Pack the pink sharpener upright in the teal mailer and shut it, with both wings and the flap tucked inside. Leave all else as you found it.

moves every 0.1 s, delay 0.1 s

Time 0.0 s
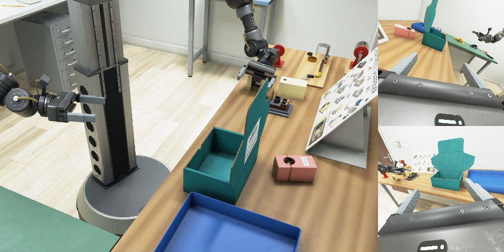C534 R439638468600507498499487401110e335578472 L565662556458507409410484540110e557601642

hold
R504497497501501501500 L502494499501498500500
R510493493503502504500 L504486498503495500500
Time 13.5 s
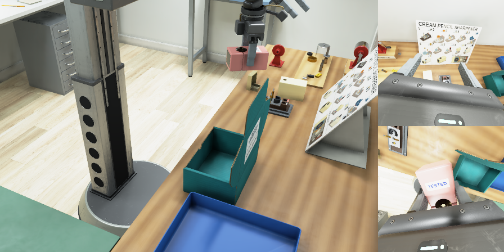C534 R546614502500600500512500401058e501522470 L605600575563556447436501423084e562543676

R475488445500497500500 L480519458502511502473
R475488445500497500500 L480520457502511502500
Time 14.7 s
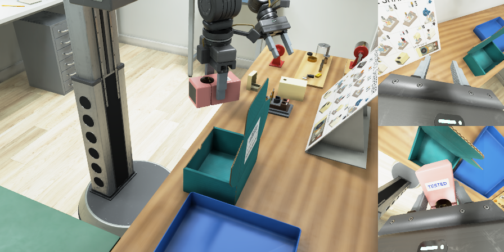C534 R517611444501600500536499407058e462517433 L581622529533565432409502458050e573555638

R507549521499484500500 L480519460502512502500e498508459
R513547531499486500500 L480520462502511502500e497506460
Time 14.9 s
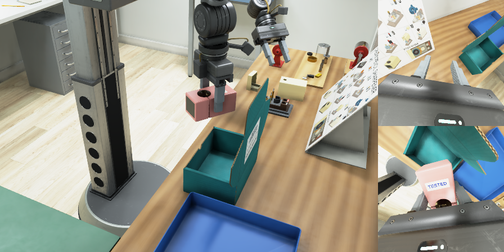C534 R516621445502600500547499412058e462521432 L577626521527566430406502465050e573558630

R516545536500486500500 L480519462502511502500e495507459
R514545535500486500500 L478519462502511501500
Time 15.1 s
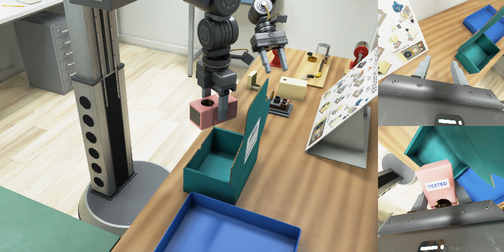C534 R519630451502600499555498416058e467527434 L574630513521568429404501472050e572559622

R511545529501484501500 L478518461502512501500
R508543519500484501500 L479518462502511501500
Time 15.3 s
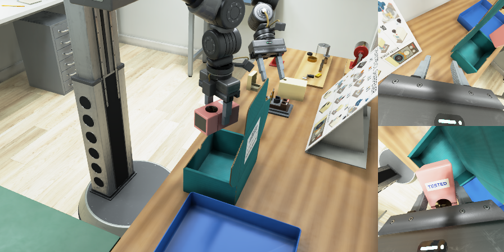C534 R522639458501600499563499422058e473533437 L570633506515569429402501480050e571561615

R502533503501485501500e509526506 L482516468502509501500
R497520491500488500500e497518498 L487512476502507501500e492505481
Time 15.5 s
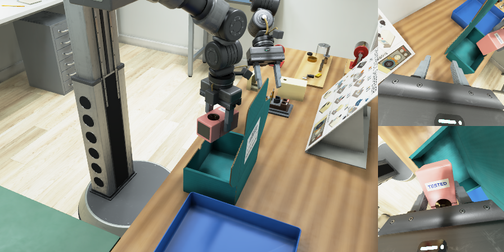C534 R523647461500600500571500429058e478538441 L566637498509570429401500487050e569563607

R494507488500493500500 L493506488e495501486
R496501495 L496501495
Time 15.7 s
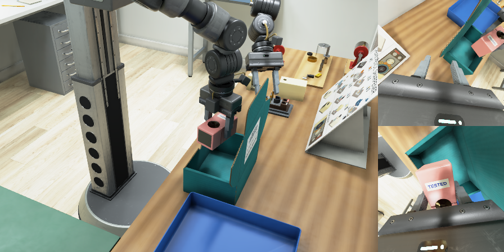C534 R523651458500600500576500435058e478543441 L564639494506571430400499491050e567564602

hold
hold
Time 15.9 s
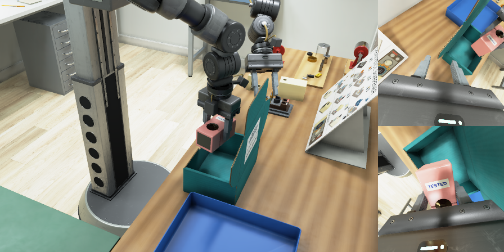C534 R522651458500600500577500436058e477543440 L563639493506571430400500492050e566564600

hold
hold
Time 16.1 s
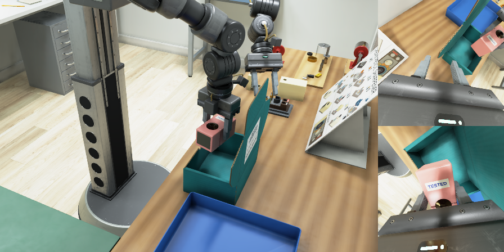C534 R522651458500600500577500436058e477543440 L563639494506571430400500491050e566564600

R507507497
R513517495
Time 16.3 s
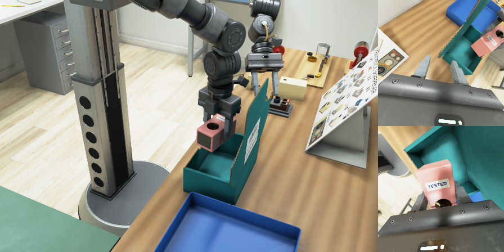C534 R522651458500600500577500436058e477543440 L563639494506571430400499491050e566564600

R517532494
R516543495
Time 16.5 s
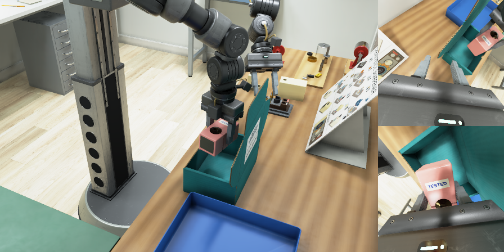C534 R525655457500600500576500436058e479545442 L563639494506571430400500491050e566564600

R510551497
R504552499e506545517
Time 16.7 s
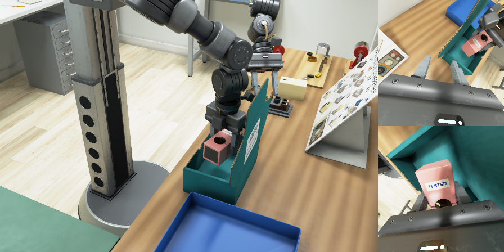C534 R528664456499600500576501436058e482552445 L563639494506571430400500491050e566564600

R499547500e500543514
R498539500e501536514
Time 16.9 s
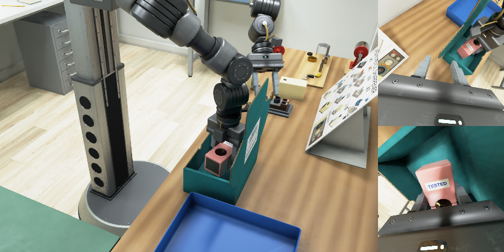C534 R529674456499600500577501436058e484560449 L563639494506571430400499491050e566564600

R499526500
R500515501500500500520
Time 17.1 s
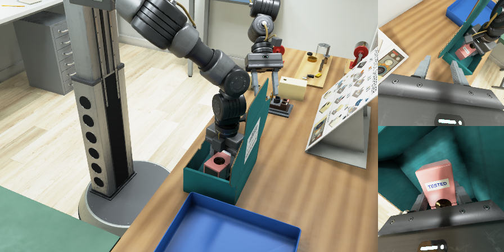C534 R528681455500600500576500436058e484567451 L563639494506571430400500491050e566564600

R500505501
R499503501500500500500
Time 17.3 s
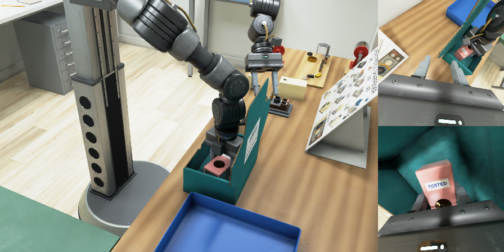C534 R529683455500600500576500435058e484570453 L563639494506571430400500491050e566564600

hold
hold
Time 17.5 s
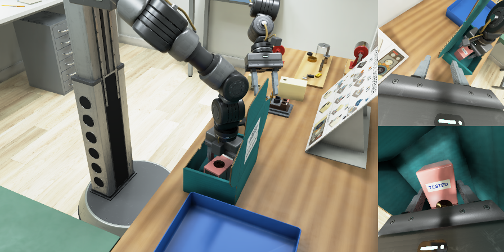C534 R528684456500600500576500436078e484571453 L563639494506571430400500491050e566564600

hold
hold
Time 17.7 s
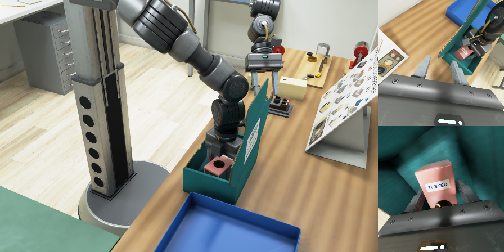C534 R528684456500600500576500436078e484571453 L563639494506571430400500491050e566564600

hold
hold
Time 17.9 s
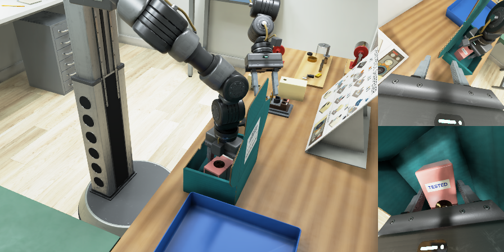C534 R528684456500600500576500436078e484571453 L563639494506571430400500491050e566564600

R500489500
R500477500
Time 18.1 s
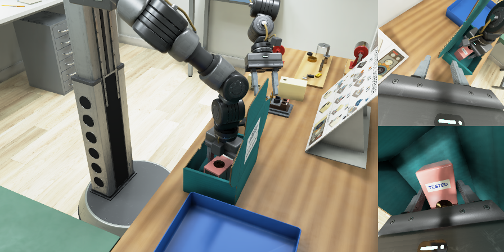C534 R528684456500600500576500436078e484571453 L563639494506571430400500491050e566564600

R499460500
R495452501
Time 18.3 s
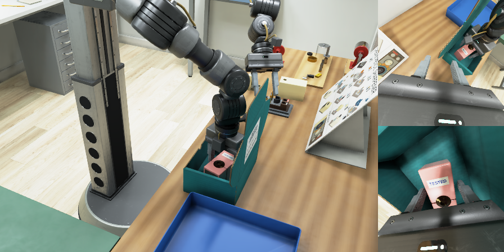C534 R529679456500600500576500435078e484568451 L563639494506571430400500491050e566564600

R489448500502502497500
R482452497504503494500
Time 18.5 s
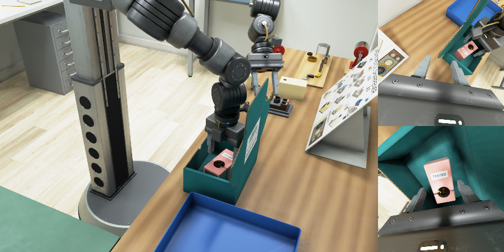C534 R528669456500600500576500436078e482561447 L563639494506571430400500491050e566564600

R475459487507506490500
R472466478509507487472
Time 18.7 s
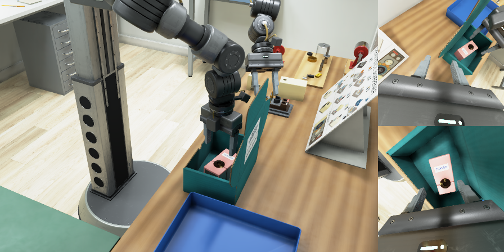C534 R524660455505600503575498434078e476554440 L563639494506571430400499491050e566564600

R472473467510508486500
R474477460510507486500
